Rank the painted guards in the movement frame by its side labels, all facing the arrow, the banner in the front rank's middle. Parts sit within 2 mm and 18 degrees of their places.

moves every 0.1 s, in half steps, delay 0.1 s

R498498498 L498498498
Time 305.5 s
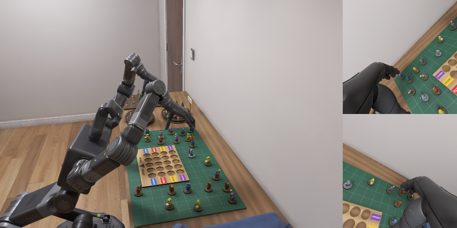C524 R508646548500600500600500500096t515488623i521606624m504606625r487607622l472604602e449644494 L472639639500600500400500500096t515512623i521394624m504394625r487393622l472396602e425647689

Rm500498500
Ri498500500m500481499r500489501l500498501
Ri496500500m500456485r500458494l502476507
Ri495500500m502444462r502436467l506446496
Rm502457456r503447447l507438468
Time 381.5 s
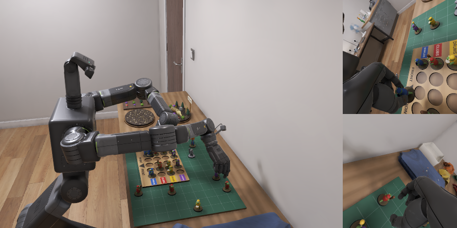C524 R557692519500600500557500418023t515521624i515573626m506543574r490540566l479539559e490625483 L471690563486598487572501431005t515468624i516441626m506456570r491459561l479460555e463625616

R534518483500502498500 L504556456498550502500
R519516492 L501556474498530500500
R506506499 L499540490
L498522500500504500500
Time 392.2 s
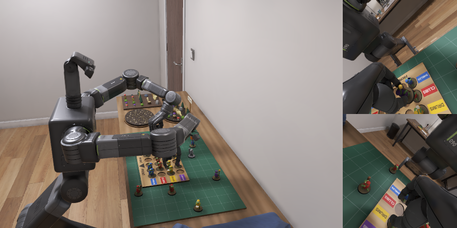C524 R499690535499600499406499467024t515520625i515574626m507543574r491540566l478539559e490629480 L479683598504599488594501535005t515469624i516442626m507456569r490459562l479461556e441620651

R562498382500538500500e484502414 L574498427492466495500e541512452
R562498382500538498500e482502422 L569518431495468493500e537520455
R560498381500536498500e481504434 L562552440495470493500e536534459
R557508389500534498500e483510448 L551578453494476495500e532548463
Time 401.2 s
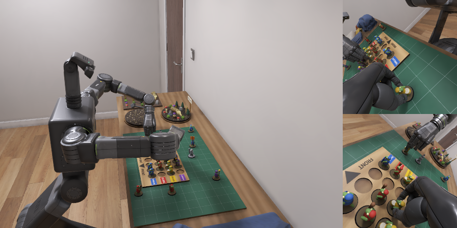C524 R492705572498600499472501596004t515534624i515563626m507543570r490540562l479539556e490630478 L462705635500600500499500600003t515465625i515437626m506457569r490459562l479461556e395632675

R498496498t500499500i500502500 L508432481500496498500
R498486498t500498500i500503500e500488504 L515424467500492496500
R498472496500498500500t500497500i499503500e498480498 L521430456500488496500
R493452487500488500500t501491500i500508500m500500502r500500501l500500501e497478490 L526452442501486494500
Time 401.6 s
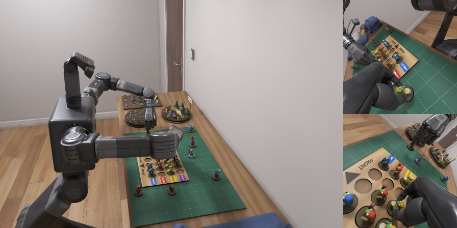C524 R492703572498600499472501596007t514532625i515565626m507543569r490540562l479539556e490630478 L464692631502600500495500600003t515465625i515437626m506457569r490459562l479461556e393630675

R486438477500474500500t501489500i500508500r500500502l500500502e496484478 L528478437501484492500
R478442458500454500500e497498474 L531494433501484492500
R468458440500434500500t500495500m499500502r500500502e499516474 L531498433501484492500
R459478426500418500500m499500503r500500502l501500501e498522476 L531498433501484492500e537484492
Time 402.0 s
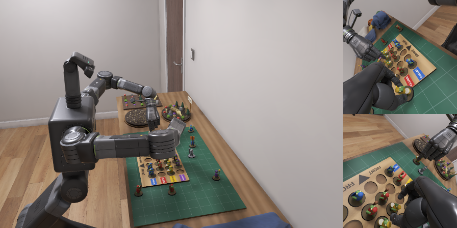C524 R489693567499600498452501588021t515522625i515573626m507543571r490540564l478539558e490627475 L470688619506600501485500599003t515465625i515437626m506457569r490459562l479461556e397627674

R456492417502408500500e500522484 L531498433501484492500e539482492
R452498415500402500500e499516492 L531496433501484492500e540480486
R450500413500400502500l500500501e500512496 L531498433501484492500e548480487
R451500411500398502500e500506498 L531498433501484490500e550476481
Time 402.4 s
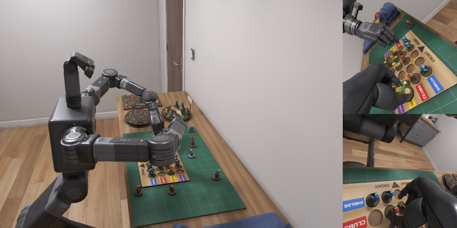C524 R481692551501600499410501544023t515521625i515574626m506543574r490540566l479539559e489630470 L477688606511599503474500597003t515465625i515437626m506457569r490459562l479461556e405624672

R453500411500400502500e500498500 L531498435503484490500
R452500413500402500500 L529496433503484492500
R453500411498400500500 L529500433503482492500
R451500411498400500500e499494494 L528514437501484492500
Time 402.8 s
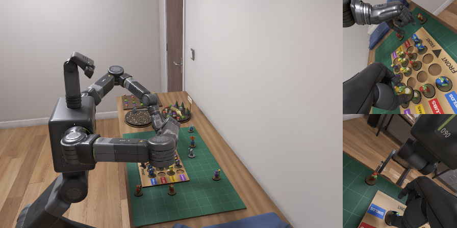C524 R471692532501600500404501470023t515520625i515574626m506543574r490540566l479539560e489631469 L484688592516598507462500593003t515465625i515437626m506457569r490459562l479461556e419616666

R452500413498402500500e497490490 L525532446501486494500e558504468
R456504419500408502500e497488492 L518550460500490496500e553526477
R461510430498418502500e498476496 L513558471500492496500
R471518447498438500500e498478502 L505550486
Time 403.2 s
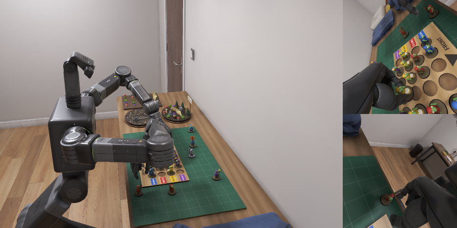C524 R463692519500600501434501425023t515520625i515574626m506543574r490540566l479539560e488629467 L488695584518598509456500590003t515465625i515437626m506457569r490459562l479461556e427617661

R480518462498458500500e500490500 L501532494
R488512481500478500500 L498512500
R493508491 L496506500
hold
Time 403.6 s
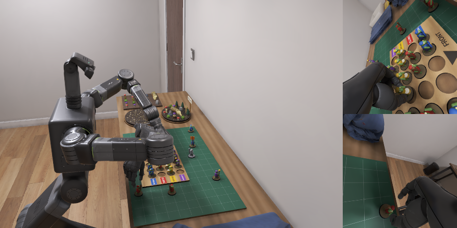C524 R460696512500600500456500410023t515520625i515574626m506543574r490540566l479539560e488627467 L489702583519598509455500589003t515465625i515437626m506457569r490459562l479461556e431622660

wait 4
R498500500
hold
hold
hold
R498514498500506500500t500506500i500493500 L498506500504498500500
R496530498500512500500 L496512502
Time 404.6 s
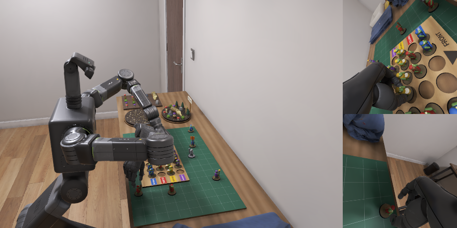C524 R460696512500600500456500410023t515520625i515574626m506543574r490540566l479539560e488627467 L489701583519598509455501589003t515465625i515437626m506457569r490459562l479461556e431622660

R496542498500512500500i500493500 L494512499504498502500
R498540498500508500500t500505500i500493500 L492506497500500504500
R498532498t500504500i500493500 L498504500495500514500e507502495
R498520500t500505500i500492500 L506504505488500523500e504510498
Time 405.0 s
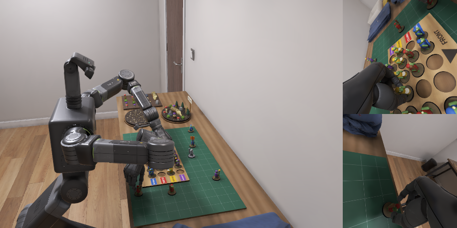C524 R460704512500600500449500414012t515527625i515565626m506543574r490540566l479539560e489633467 L488704584516598510454498589003t515465625i515437626m506457569r490459562l479461556e432623660

R498508500t500505500i501492500 L512502505487500527500
Rt500505500i501492500 L510504505488500521500
Rt500501500i501496499 L504502500493500513500
Rt500504498i501494497m500500498r500500499l500500499
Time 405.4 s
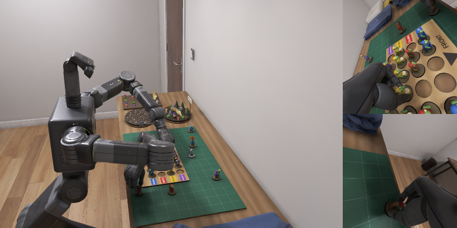C524 R460706512500600500449500414005t515531625i516559627m506543574r490540566l479539560e489633467 L489705584502600503454498589003t515465625i515437626m506457569r490459562l479461556e433625659

Rt500504498m500500497r500500497l500500497
Ri500496498 Lt502495498r500500499l500500499
Rm500500497r500500497
R498492498 Lt501497499i500502499
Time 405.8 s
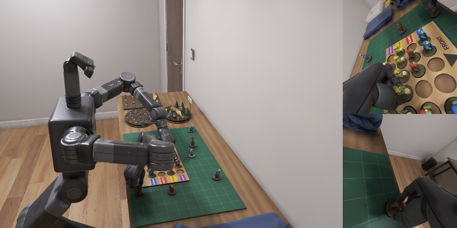C524 R460706512500600500449500414005t515530624i516558626m506544572r490540563l478539557e489633467 L489705584500600502454498589003t515465625i515437626m506457569r490459562l479461556e433626659

R498482498 Lt500500501i500500501r500500501l500500501
R500462502500506500500 Lt500501500i500499500r500500501
R504442504500518500500 Lt500502500i500498500
R509438511502536502500t501504499r500501499l501501499e492464477 L498492500i500498499
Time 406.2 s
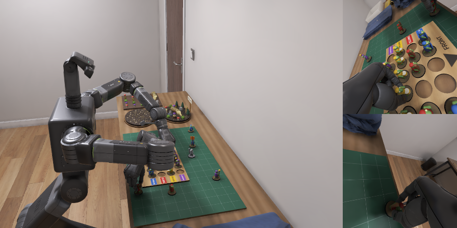C524 R460701512500600500447500415005t515530624i516558626m506544570r490540562l478539557e488630465 L489705584500600502454498589005t515466625i515436626m506457569r490459562l478461557e433626659

R512454517502556502500e491474471 L498480500t500503500i500497500
R516476524504574502500e488490461 L502460504500498498500t500510500i499492500m500500502r500500501l501500501
R519490526504588502500e485506452 L507438513500494498500t500513500i499489500r500500502l500500502
R521498528506594503500e482512444 L515434528500486500500i500493500m500500502
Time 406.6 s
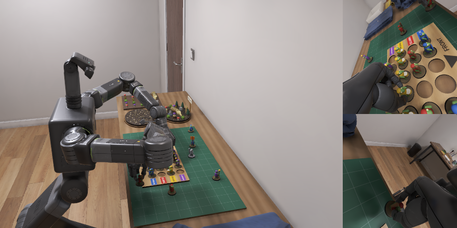C524 R462693516499600502423500437006t515530624i516558626m506544570r490541561l479540556e487627461 L489702585500600502454498589010t514470625i515433626m506457570r490459563l479461557e432625660

R521500528506596503500e479512446 L524444545500478500500i500498500m500500502r500500502
R521498530506596501500e476508441 L530462561500472500500t500501500m500500502l501500501
R521498530506598499500e472504441 L535482572500468500500m500500502r500501501
R521498532506598499500e470502441 L538494578500466500500m500500502r500501501
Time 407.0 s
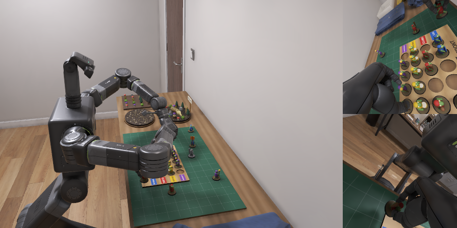C524 R467693522500600506400500505006t516530624i516558626m506544570r490541561l479540556e482629447 L495691595500600502441499580023t514480625i515426626m506457573r490459565l479461559e425620663

R521498530506598497500e467498444 L540498580500464500500
R521498530506596497500e467494446 L540496580500464500500
R519498530507596495500e470484459 L540496580500462500500
R517498530505592494500e477478470 L537500576500464500500
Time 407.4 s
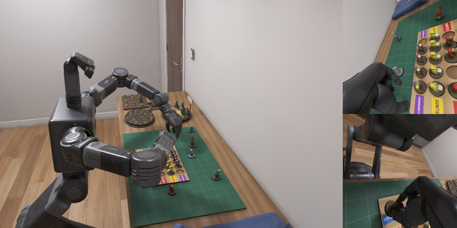C524 R472693529506600507424500565006t516530624i516558626m506544570r490541561l479540556e476627438 L503690610499600501423499564023t514480625i515426626m506457574r490460566l479461559e421621665

R515498528505582494500e485460486 L533498568500470498500
R514498525502574496500e495452506 L530498559500474498500
R512498523502568496500e501456512 L528498557500474498500
R510498521500564496500e509494511 L525498553500476500500
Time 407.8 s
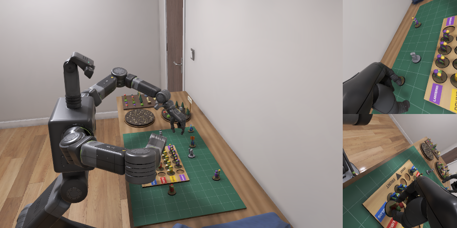C524 R476693534512599503470501595006t516530624i516558626m506544570r490541561l479540556e474619438 L509690624500600500411499547023t514480625i515427626m506457574r490460566l479461559e420620666

R510498521500564496500e513528509 L525498551500476500500e502502500
R514498523500572496500e522562516 L529496555502474500500e508496499
R519498528501584494500e534566540 L534498566502470498500e509496495
R523496532501592492500 L537496574500466498500e513496493
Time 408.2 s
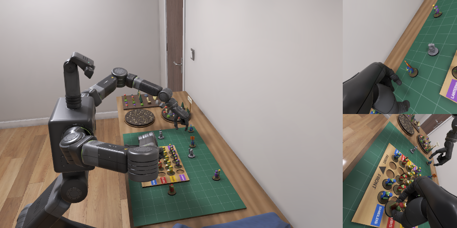C524 R478694538514599497508502600006t516530624i516558626m506544570r490541561l479540556e477625439 L514691633499600500406499533023t514480625i515427626m506457574r490460566l479461559e421621666

R524496537499598492500 L538496578500464498500
R522496536499596494500 L540496578500464500500
R521496532499588494500 L540498580500464500500
R516510524496570496500e528514605 L537506574500464498500e525522492
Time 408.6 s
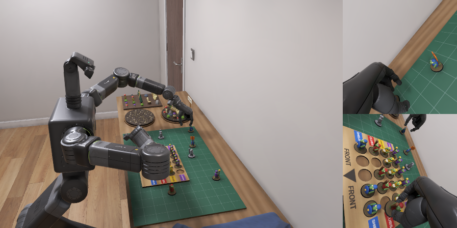C524 R482693544513598488565501576006t516530624i516558626m506544570r490541561l479540556e486632457 L522690648500600500400500510023t514480625i515427626m506457574r490460566l479461559e424621664

R511534515496552498500e518522582 L533518568502468498500
R505544507496532498500 L527526555502474498500
R502538500 L520526538502482500500
R500522498500504500500 L512516521500488498500
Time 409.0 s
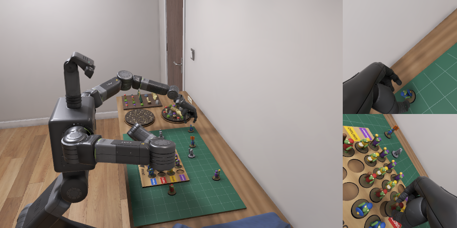C524 R485699548510598482588500547006t516530624i516558626m506544570r490541561l479540556e490637473 L529694662500600500401500488023t514480625i515427626m506457574r490460566l479461559e429625662

hold
R498502498500500500500
R498498498 L498496500502500500500
hold
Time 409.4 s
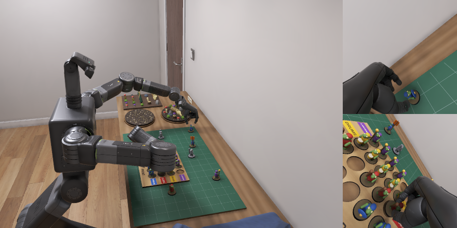C524 R485702548509598481589500545006t516530624i516558626m506544570r490541561l479540556e490639474 L530697665501600500401500483023t514480625i515427626m506457574r490460566l479461559e431627661

hold
hold
hold
R498496498
hold
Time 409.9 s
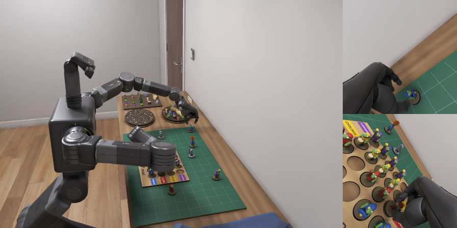C524 R485702548509598481589500545006t516530624i516558626m506544570r490541561l479540556e490639474 L531697665500600500401500483023t514480625i515427626m506457574r490460566l479461559e431627661

hold
hold
R502506496496502500500 L498512498500502500500t501493500i500506500
R502512498494504501500 L498528498500504500500
R500512502 L498538498500506500500t500493500i500507500
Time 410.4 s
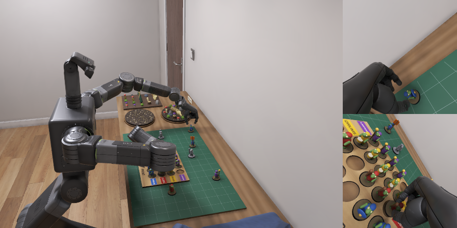C524 R485703548509597479590501544006t516530624i516558626m506544570r490541561l479540556e490639475 L530699665500600500401500484016t515475625i515430626m506457574r490460566l479461559e431628661

R498506504502502502500 L498536496t500494499i500507499
R500502498513500507500 L498526496t500494500i501507500
R503502488525500511500 L498516496i500506500
R504504484527500513500 Lt500496500i500505500
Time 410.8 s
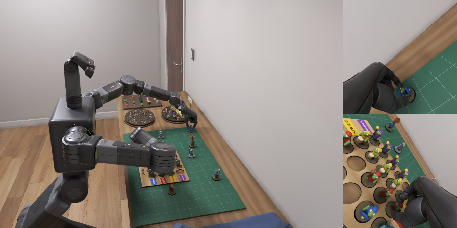C524 R486704548505598483590502544006t516530624i516558626m506544570r490541561l479540556e490641474 L531705665500600500401500486007t515469625i516437626m506457574r490460566l479461559e432631660

R504504484523500510500 Lt500499500i500504500
Lt500495498i501505498m500500499r500500499
Lm500500498r500499498l500500498
Lt500493498i501505498m500500497r500500497
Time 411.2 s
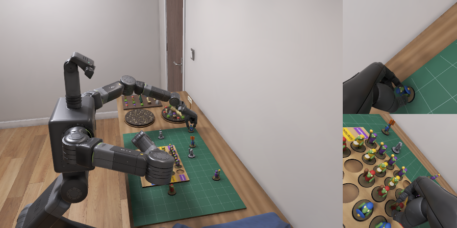C524 R486705547500600496590502544006t516530624i516558626m506544570r490541561l479540556e487644462 L531706665500600500401500486005t515468625i516440625m506457573r490460565l479461559e432632660

Lt500494499m500500497l500500498
Lm500500497r500500498l500500498
Rt500502500i500498500 L498490498
Rt501500500i500499500 L498480498e500484498
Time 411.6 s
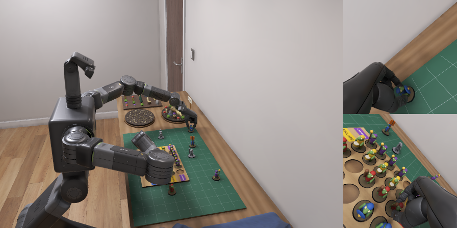C524 R486705547500600496590502544006t516530624i516558626m506544570r490541561l479540556e487644463 L530705665500600500401500486005t515467625i516439625m506457570r490460562l479460556e432632660

Rt500499500i500501500 L493460491500504500500
Rt500498500i500502500 L484440478502510500500
R498494498t500498500i500503500 L468424459504520500500
R498482498t500497500i500503500 L452416435504530500500
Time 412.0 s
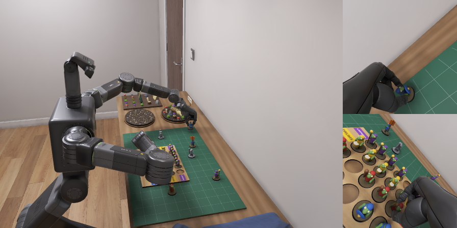C524 R486705547500600496590502544008t516528624i516559626m506544570r490541561l479540556e487643463 L529698663500600501400500490005t515467625i516439625m506457570r490460562l479460556e430628661

R498462498t500492500i499511500m500500502r500500502l500500501e502472498 L436432415506540501500
R498440498t499491500i499513500l500500502e502458496 L424460398506548499500
R506436497502504500500t499494500m500500502r500499503e500458498 L416486391506554499500
R519450496502514500500t500498500m500500502r500500502l500500502 L415498387506556499500
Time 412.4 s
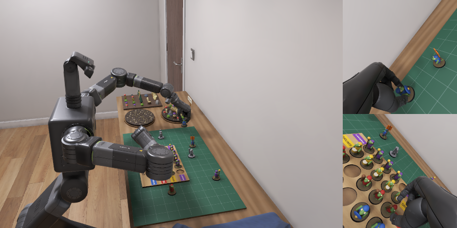C524 R486697547500600496590502544021t515521625i515570626m506544572r490541563l479540557e487639462 L516687647502600505402501518005t515467625i516439625m506457570r490460562l479460556e419621666

R541472492500530500500m500500502r500500502 L415500387506556499500e462500514
R563486490500546500500t500501500m500500502r500500502l500499501 L417498387506556499500e469496511
R584494488502560500500 L417500389506554499500e477496508
R596498485502570500500l500499501 L415500389506554497500
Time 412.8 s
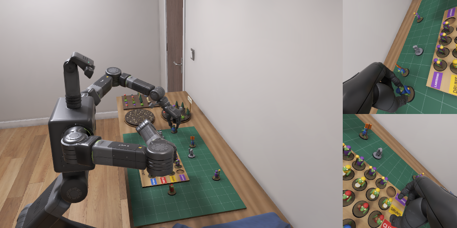C524 R496692546499600497597502522023t515520624i515573626m506543574r490540566l478540559e488635463 L501687626506599509415500553005t515467625i516439625m506457570r490460562l479460556e411621670

R604498484502576498500 L415498389504554496500
R608500485500580498500 L413500387504556496500
R608498485500580496500e509504555 L415500389504554496500
R610498483500580496500e508502563 L415500389503556494500
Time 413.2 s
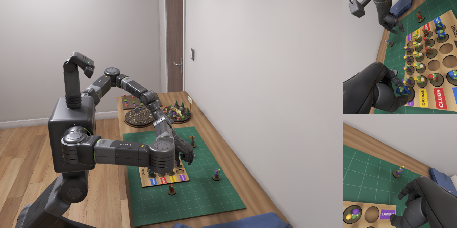C524 R516692543498600499596502471023t515520624i515574626m506543574r490540566l478539560e489637471 L484687604512599510439500579005t515467625i516439625m506457570r490460562l479460556e409621670

R610498483500580496500e505504573 L418510395503552494500e527492487
R608498485500578498500e502508583 L425530404500548496500
R602500486500574498500e499508594 L438546421500538496500
R590504489500564496500e492508596 L457556445500528498500
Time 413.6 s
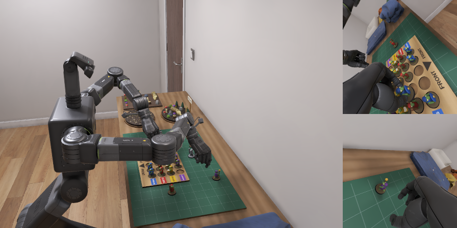C524 R538692541498600500567501426023t515520624i515574626m506543574r490540566l478539560e490638484 L470691585519598506469500595005t515467625i516439625m506457570r490460562l479460556e414620668

R571510491500554496500 L473552465500516498500
R553514491498540496500 L484542480
R535516491498528498500 L493528491
R519510496 L498512498500502500500
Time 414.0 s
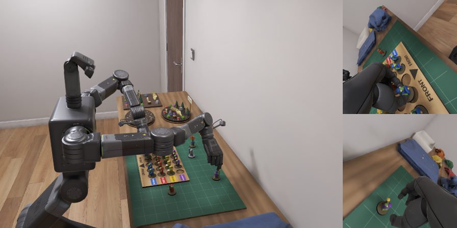C524 R551694539499600500539500408023t515520624i515574626m506543574r490540566l478539560e488640503 L465701579520598505479500598005t515467625i516439625m506457570r490460562l479460556e421624666

hold
hold
hold
R498514496t500504500i500494500 L500504498500498498500
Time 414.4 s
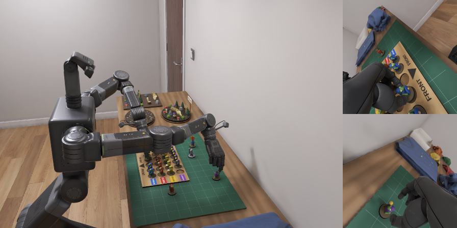C524 R553695539500600500535500406023t515520624i515574626m506543574r490540566l478539560e487641509 L465702579520598504480500598005t515467625i516439625m506457570r490460562l479460556e422625666

R498530496500498498500t500505500i500493500 L502510498500496498500
R498542498t500505500i500493500 L498510498500498500500
R498542498t500505500i500493500 L496506498500500504500
R498532498t500504500i501493500 L498504498498500516500
